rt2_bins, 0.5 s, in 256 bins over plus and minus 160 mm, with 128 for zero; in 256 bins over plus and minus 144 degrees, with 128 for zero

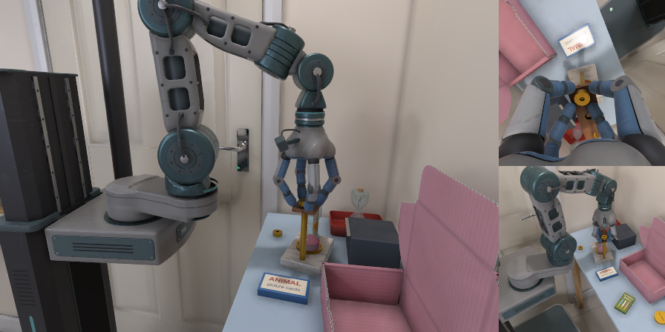R 460 -34 175, 0 0 -100, -13 99 0, 38, tips 0 -28 158, 29 0 157, 0 29 157, -29 0 158. Base. Camera 388 -638 406, -8 96 -26, 100 8 0

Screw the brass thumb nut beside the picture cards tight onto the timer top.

0 128 128 128 128 128 183 193 128 128 128 128 128 128 128 128 128 128 128 128 128 128 128
